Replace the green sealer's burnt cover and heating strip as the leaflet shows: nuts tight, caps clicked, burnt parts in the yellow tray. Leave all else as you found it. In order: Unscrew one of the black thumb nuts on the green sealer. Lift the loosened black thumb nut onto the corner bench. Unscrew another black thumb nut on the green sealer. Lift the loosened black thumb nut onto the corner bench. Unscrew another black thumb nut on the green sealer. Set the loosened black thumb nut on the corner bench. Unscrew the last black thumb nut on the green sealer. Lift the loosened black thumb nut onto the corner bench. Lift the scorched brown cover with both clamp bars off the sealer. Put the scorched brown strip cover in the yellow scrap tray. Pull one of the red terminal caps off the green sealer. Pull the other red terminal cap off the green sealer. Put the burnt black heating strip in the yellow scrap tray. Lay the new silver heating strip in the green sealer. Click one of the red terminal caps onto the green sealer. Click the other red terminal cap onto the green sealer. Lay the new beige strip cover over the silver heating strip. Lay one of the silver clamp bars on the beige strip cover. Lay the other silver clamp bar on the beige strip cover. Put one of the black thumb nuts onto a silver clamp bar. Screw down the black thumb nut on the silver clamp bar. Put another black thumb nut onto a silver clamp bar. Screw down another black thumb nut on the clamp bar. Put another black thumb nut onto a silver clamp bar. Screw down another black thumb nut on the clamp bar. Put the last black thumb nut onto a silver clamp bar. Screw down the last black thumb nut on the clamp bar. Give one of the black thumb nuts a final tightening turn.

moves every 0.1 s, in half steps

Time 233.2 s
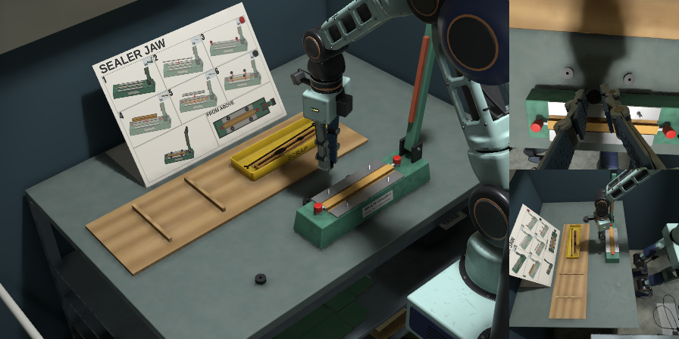C538 R521760588499600501549500587020e563641532

R512460466499412497500
R513482462499398497500
R512486460498396499500
R512488460498396499500
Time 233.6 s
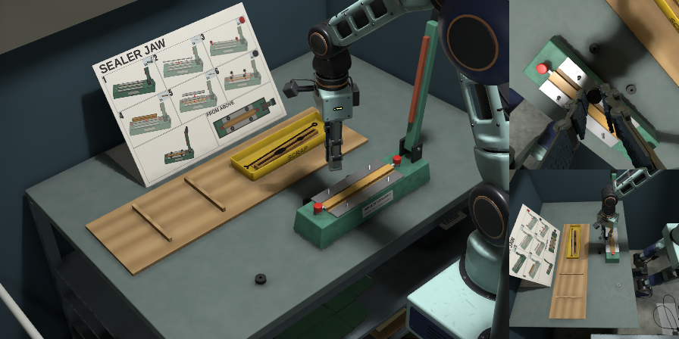C538 R524756580500600500475500597020e571636526

R512490460500396500500
R513490458500394500500
R512488460500396500500
R512488460499398497500
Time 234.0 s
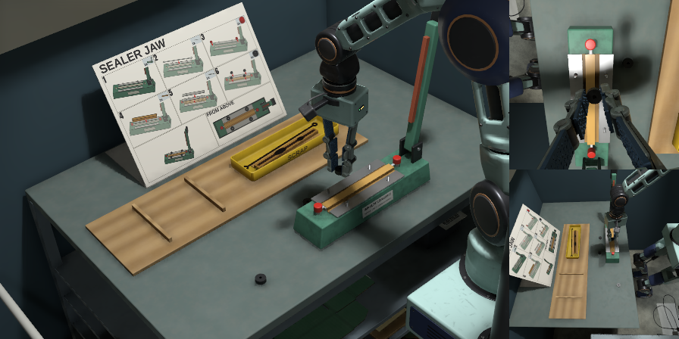C538 R526753571500600501414499551020e576633520

R514492460499398497500
R512504464500404500500
R508516469500418500500
R506528479498446499500
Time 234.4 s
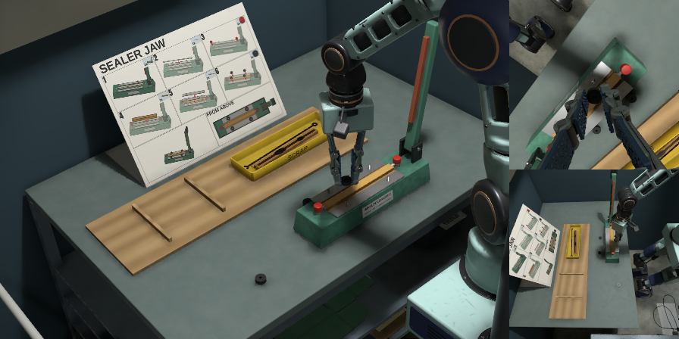C538 R529755563500600501401500487020e579631515

R502532490498476499500
R501522498
R500508500500498500500
hold
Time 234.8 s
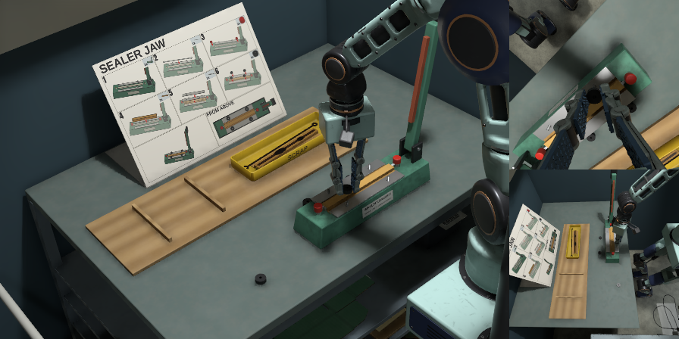C538 R529759563500600500402500481020e578632518

hold
R500502500
R501506503
R501510503
R499510502
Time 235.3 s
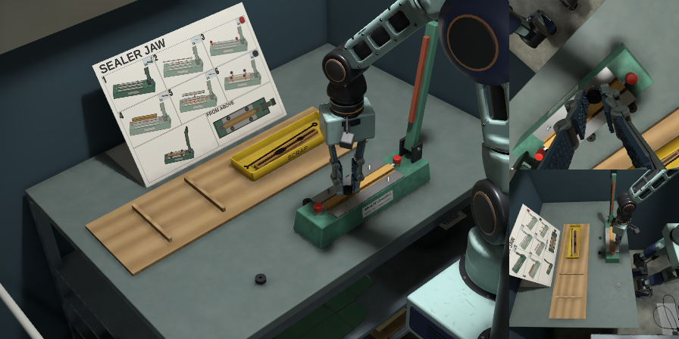C538 R529760563500600500402500481020e578632519

R499510502
R499510502
R500510500
R500510500
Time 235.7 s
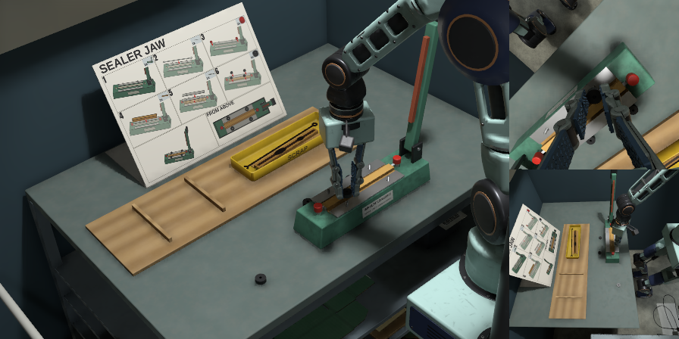C538 R529762563500600500402500481020e577633521

R500510500502500501500
R500510500
R500510500
R500510500
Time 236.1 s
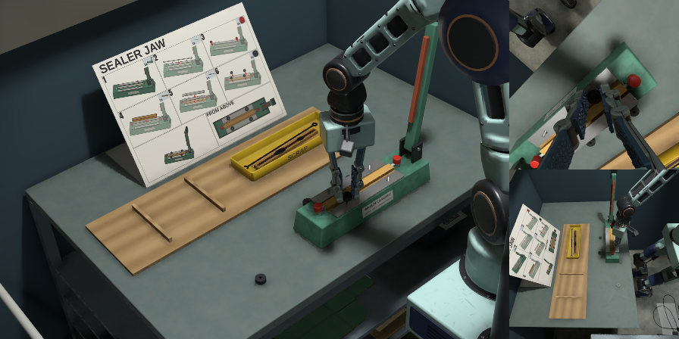C538 R529765563500600500402500481020e577633522

R500510500
R500510500
R500512500
R500510500
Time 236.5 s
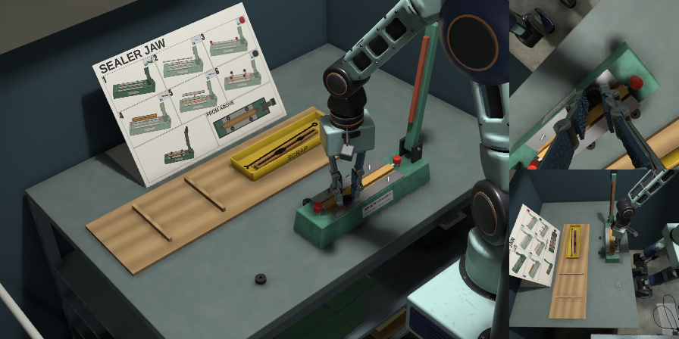C538 R529767563500600500402500481020e576634523

R500510500
R500510500
R500510500
R500500500
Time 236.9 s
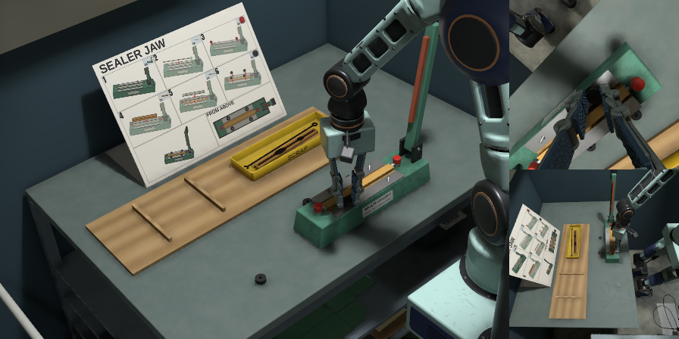C538 R529768563500600500402500481020e576634524

hold
hold
hold
hold
hold
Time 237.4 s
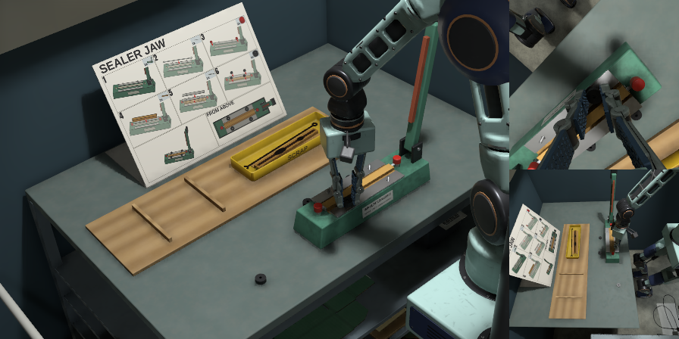C538 R529768563500600500402500481020e576634524

R500500500500550500500
R499500502500600500500
R497500501500618500500
R500500500499620502500
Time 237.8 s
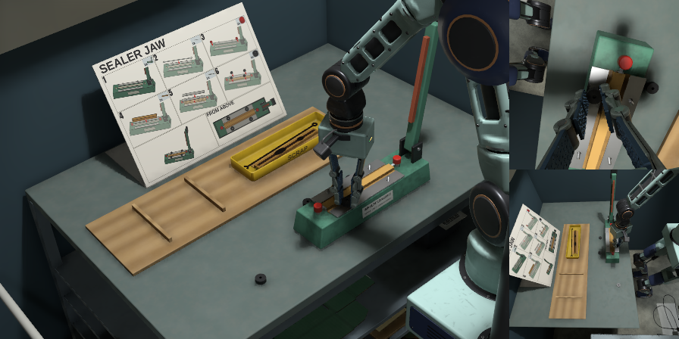C538 R529768563500600500408500539020e574634522

R500500500499620502500
R500500500499618502500
R500500500499618502500
R500500500500620500500
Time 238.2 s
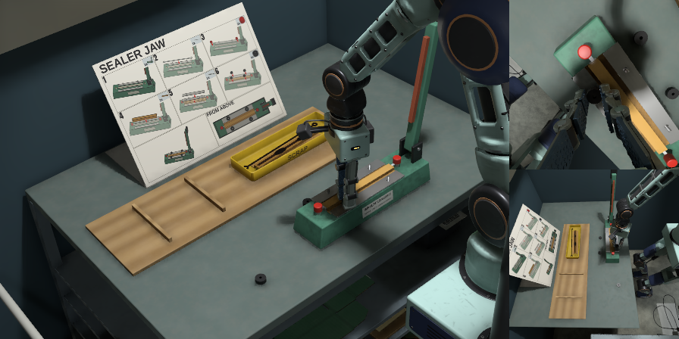C538 R529768563500600500483500599020e571634520

R500500500500620500500
R500500500500620500500
R500500500500616500500
R500500500500618500500
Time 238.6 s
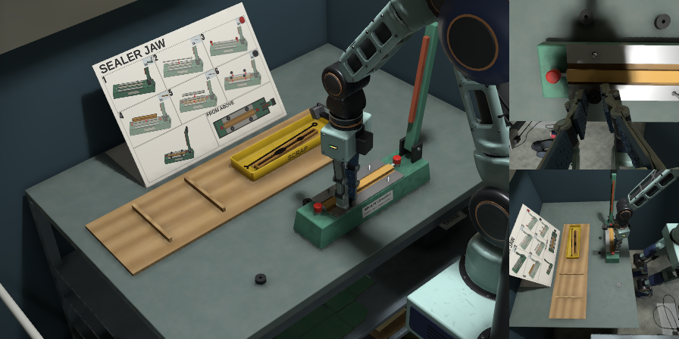C538 R529768564500600500566500575020e568634518

R500500500500620500500
R500500500499620502500
R501500498499620502500
R501502498500618500500
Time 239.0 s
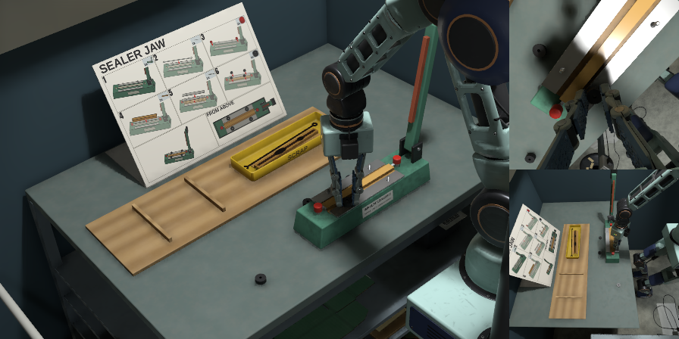C538 R529768564500600500600500494020e565634516

R501502498499618502500
R499502497501618503500
R499502497502618501500
R498502499499618502500
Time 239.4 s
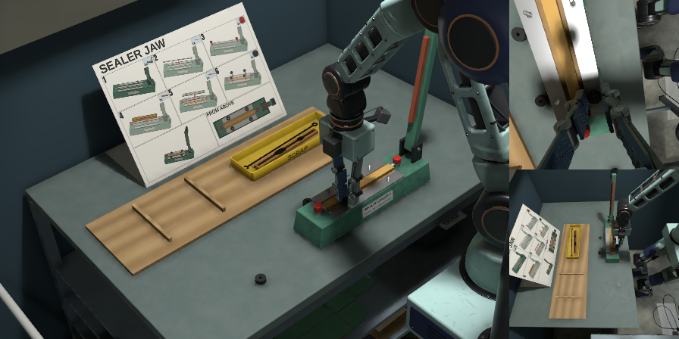C538 R529768564501600500558500419020e562634513

R498502499499618502500
R498502499501620503500
R498502499502618501500
R498502499500612500500
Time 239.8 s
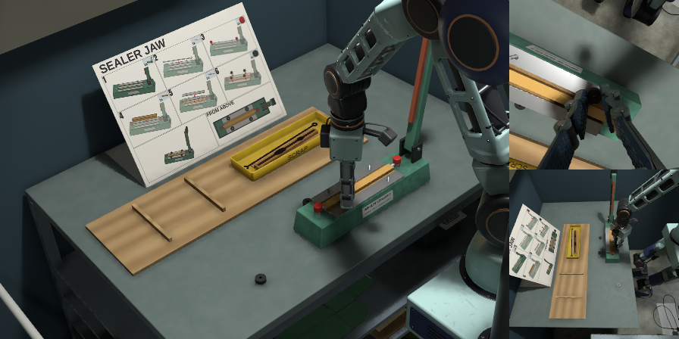C538 R529768563500600500484500401020e559635510

R498500499500570500500
hold
hold
hold
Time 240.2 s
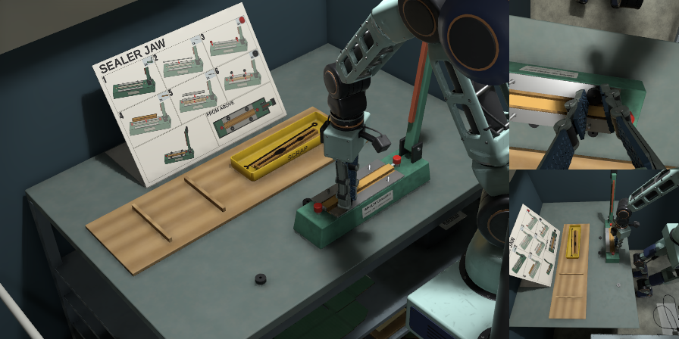C538 R529768563500600500454500411020e558635509

R498502499500450500510
R498502499500400500500
R500500500500382500500
R500498500500380500500
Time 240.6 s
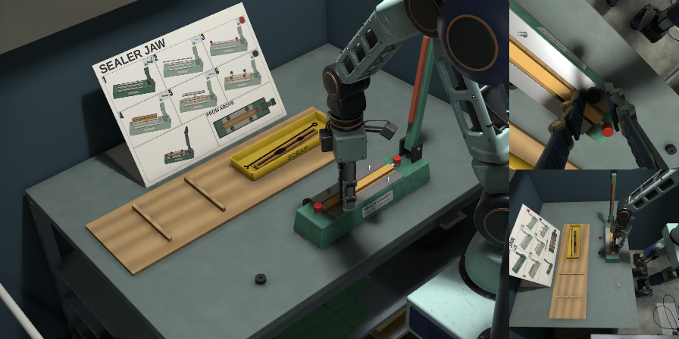C538 R529768563500600500522500402031e560635511

R499500502500382500500
R499500502500382500500
R502500501500382500500
R500500500500382500500
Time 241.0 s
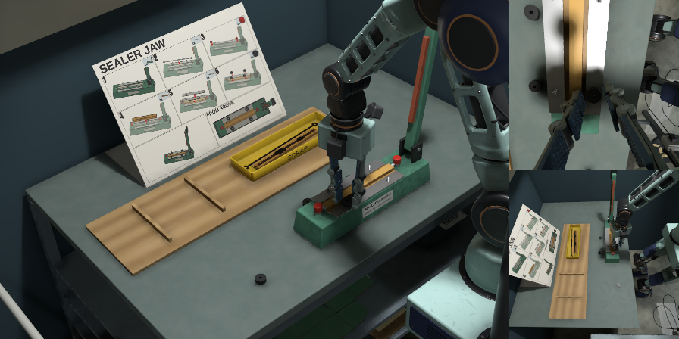C538 R529768563500600500590500456031e564634514

R500500500500380500500
R500500500500380500500
R500500500500380500500
R500500500500382500500
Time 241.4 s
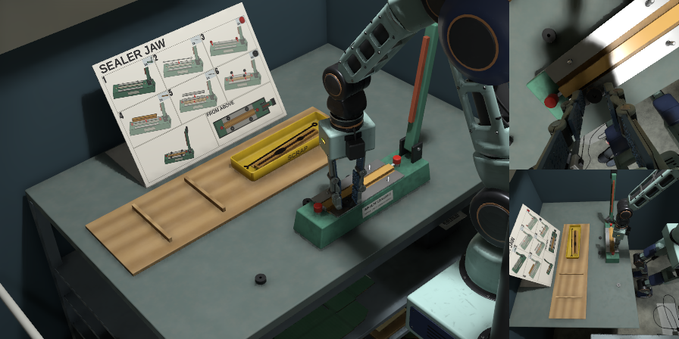C538 R529768563500600500590500543031e567634517

R500500500500380500500
R500500500500382500500
R500500500501382498500
R500500500501382498500
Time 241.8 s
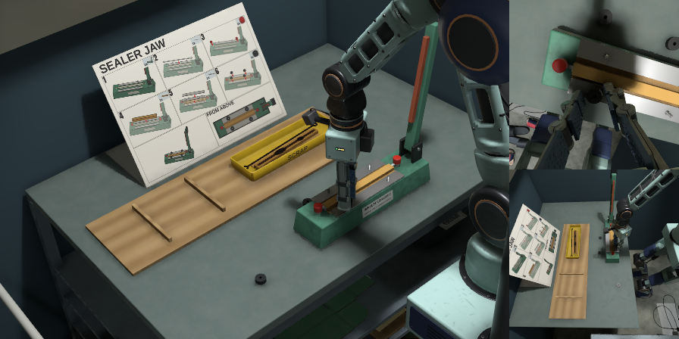C538 R529768563500600500523500597031e569634519

R500500500500382500500
R500500500500380500500
R500500500500382500500
R500500500500382500500
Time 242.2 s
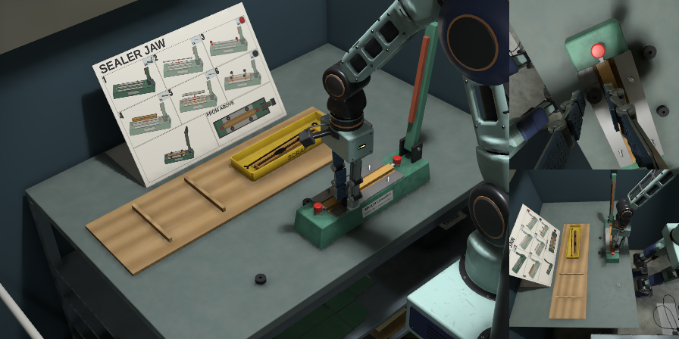C538 R529768563500600500448500585031e572634521

R500500500500380500500
R500502500501382498500
R500502500501382498500
R500500500500400500481
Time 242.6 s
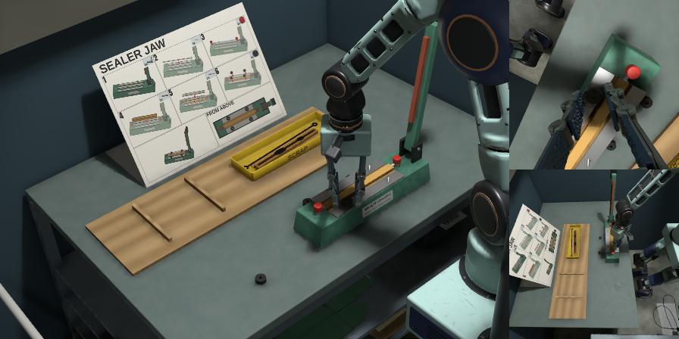C538 R529768563500600500400500502031e575634524

R500500500500482500500
R500500500500570500500
R498500499499610502500
R498500499499620502500
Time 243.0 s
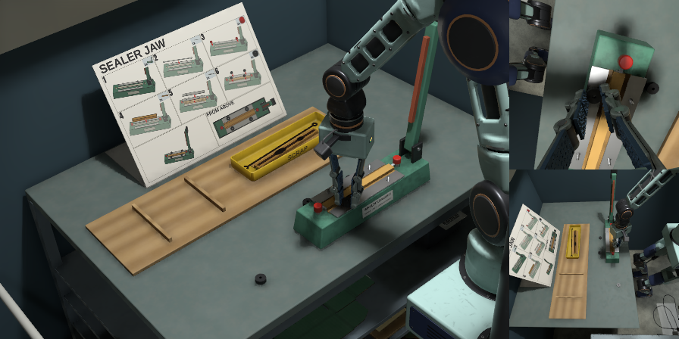C538 R529768563500600500413500548020e574634524

R498500499500620500500
R498500499500620500500
R498500499500618500500
R498500499500620500500
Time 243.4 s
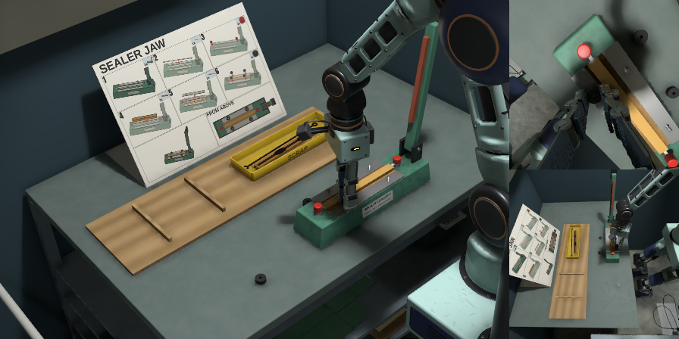C538 R529768563500600500483500599020e571634521

R498500499500618500500
R498500499500620500500
R498500499501620503500
R498500499501618503500
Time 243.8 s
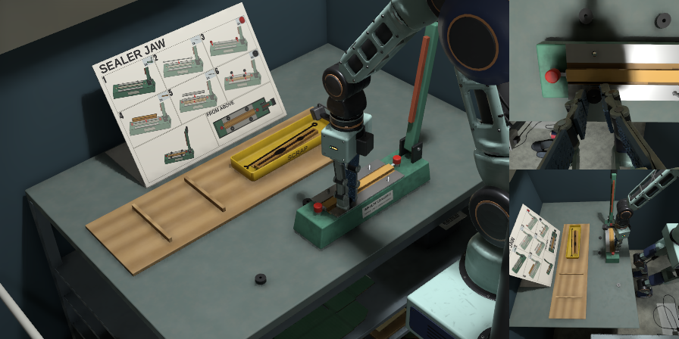C538 R529768563500600500566500575020e568634518

R498500499500620500500
R498500499499620502500
R498500499499620502500
R498500499499618502500
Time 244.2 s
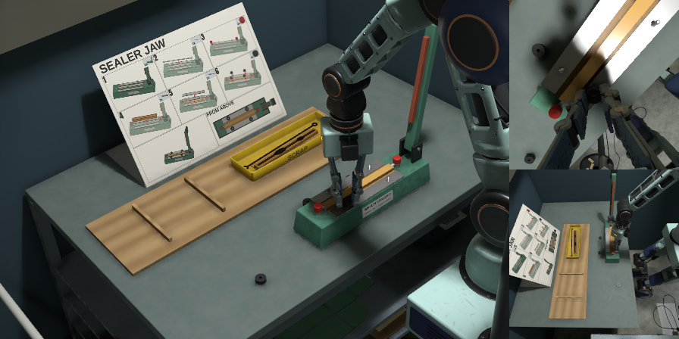C538 R529768563500600500600500494020e565634516

R498500499499618502500
R498500499499620502500
R498500499499618502500
R498500499500618500500
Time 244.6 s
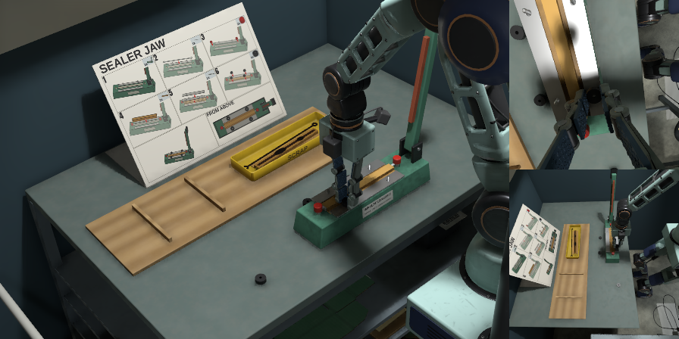C538 R529768563500600500558500418020e563634514

R498500499500620500500
R498500499500618500500e478504480
R498500499502620501500
R498500499502610501500
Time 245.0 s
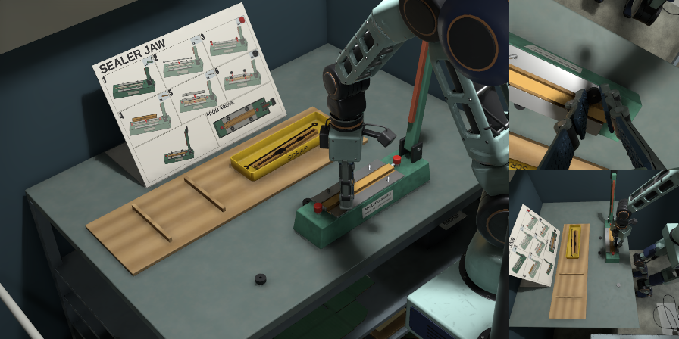C538 R529768563500600500474500404020e558635510

R498500499500568500500
R498500499500526500500
hold
hold
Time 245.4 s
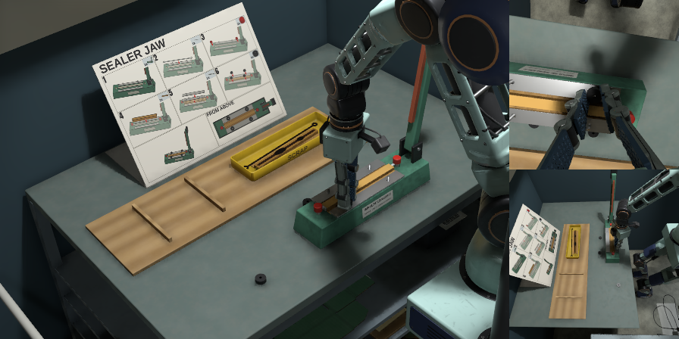C538 R529768563500600500454500411020e557635509

R498500499500448500510
R498500499500398500500
R498500499500382500500
R502500501500380500500
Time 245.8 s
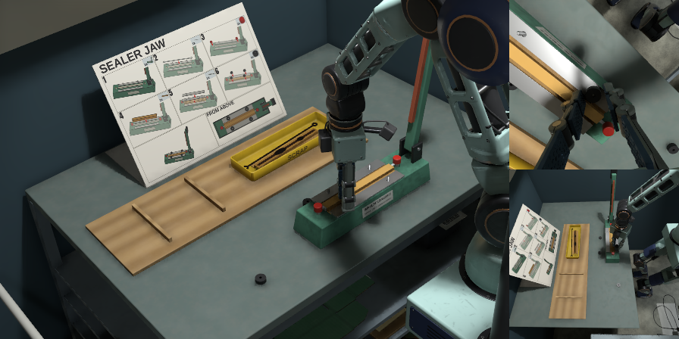C538 R529768563500600500521500402030e559635511

R502500501500380500500
R500500500500380500500
R500500500500382500500
R500500500500382500500
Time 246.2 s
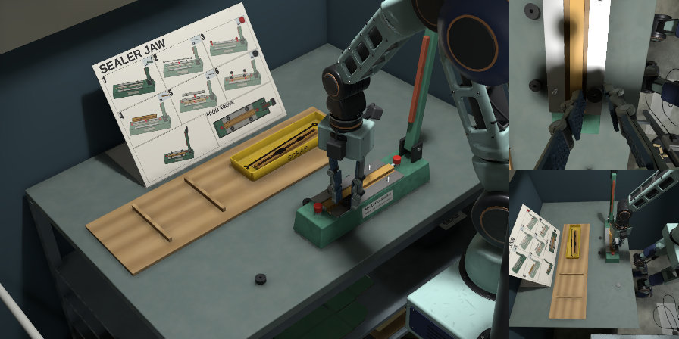C538 R529768563500600500584500446030e563634514

R502500501500380500500
R500500500500380500500
R500500500501380498500
R500500500501380498500
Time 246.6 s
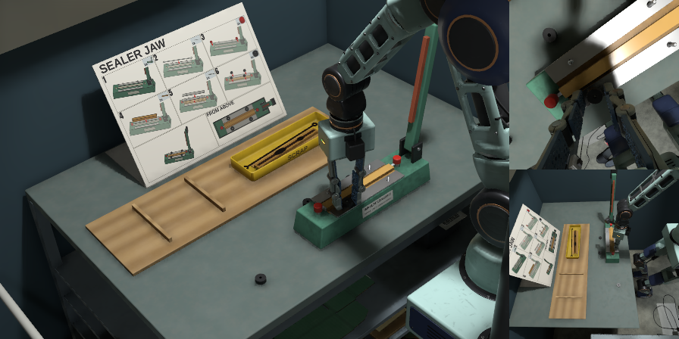C538 R529768563500600500590500543030e566634516

R500500500500382500500
R500500500500382500500
R500500500500384500500
R500500500500380500500
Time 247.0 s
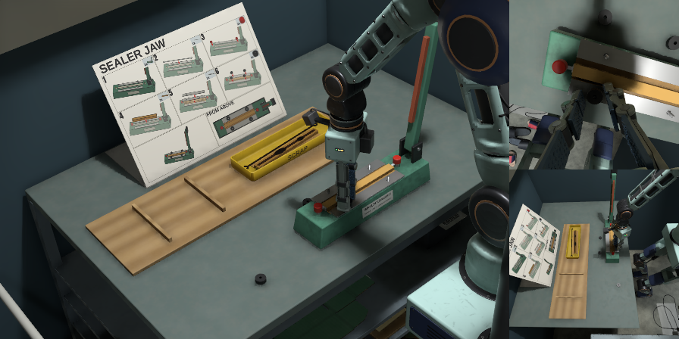C538 R529768563500600500523500597030e569634519

R500500500501380498500
R500500500501382498500
R500500500500382500500
R500500500500380500500
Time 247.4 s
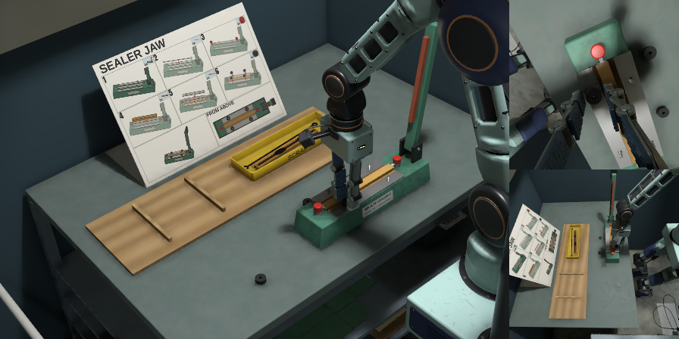C538 R529768563500600500447500585030e572634521

R500500500500382500500
R500500500501380498500
R502500501501380498500
R500500500500396500482
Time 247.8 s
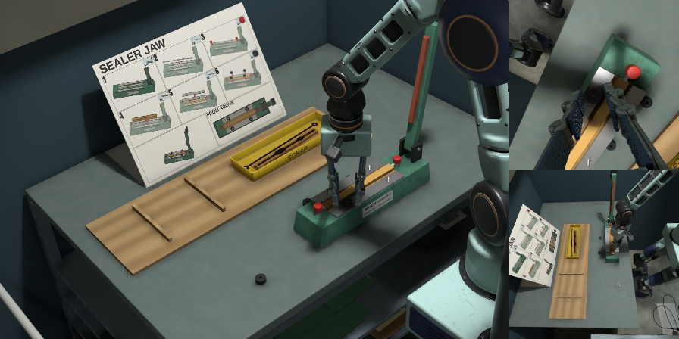C538 R529768563500600500400500503030e575635524

R500500500500482500500
R500500500500570500500
R498500499499610502500
R498500499499620502500
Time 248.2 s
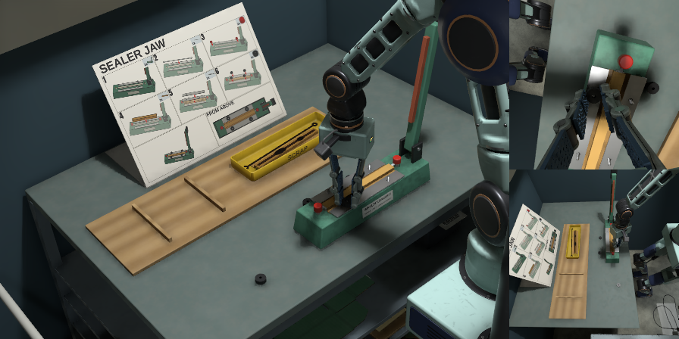C538 R529768564500600500413500549021e574634523

R498500499500620500500
R498500499500620500500
R498500499500618500500
R498500499499618502500
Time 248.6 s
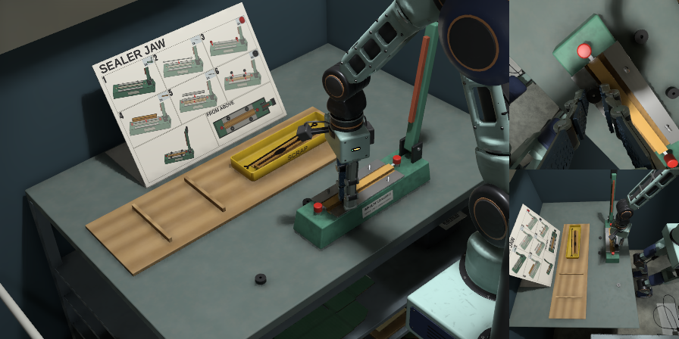C538 R529768563500600500483500599021e571634521

R498500499499620502500
R497500501500620500500
R497500501500620500500
R497500501499618502500
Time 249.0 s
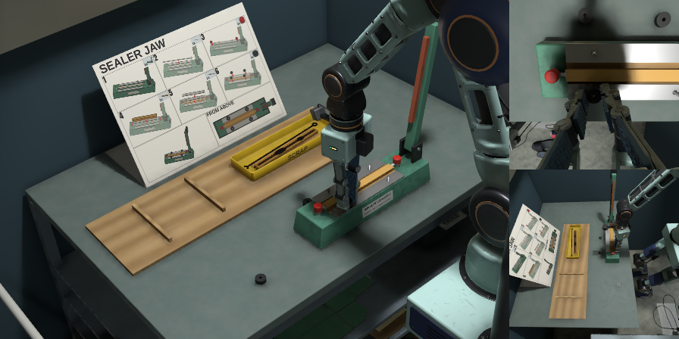C538 R529768563501600500567500574021e568634518

R497500501501618503500
R497500501501618503500
R497500501499618502500
R497500501499620502500
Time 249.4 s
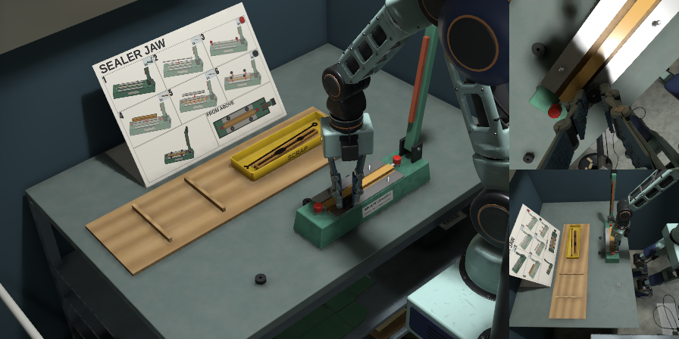C538 R529768563500600500600500506021e565634516

R497500501499620502500
R497500501502618501500
R497500501502618501500
R499500502501618503500
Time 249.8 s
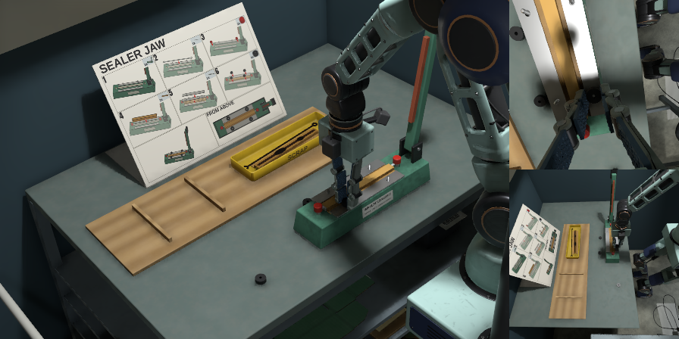C538 R529769563501600500558499419021e562635513

R500500500501618503500
R500500500502620501500
R500500500502618501500
R500500500502610501500
